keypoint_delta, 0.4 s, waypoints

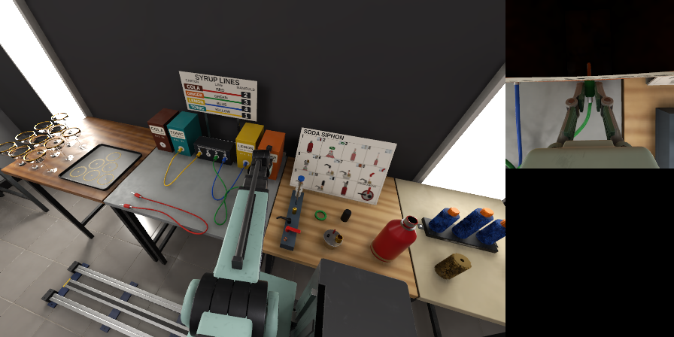R 69 796 766, 14 88 46, 96 0 -29, 17. Base. Head -73 45. Camera 857, 0 70 71, 100 0 0

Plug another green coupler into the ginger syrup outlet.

R506502520517498500485498509 B500500500 E501500
